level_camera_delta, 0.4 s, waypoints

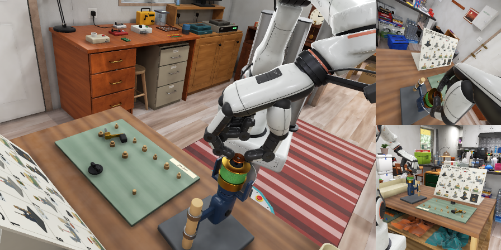R 142 303 383, 1 100 -2, -100 1 9, 7, tips 25 46 155, 26 85 157, 9 63 94, -14 60 83, -31 58 76. Base. Camera 520, 8 53 84, 99 -15 0

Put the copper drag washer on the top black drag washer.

R500511500501500501493t500504498i500497499m500500500r500500499l501500500 B500500500
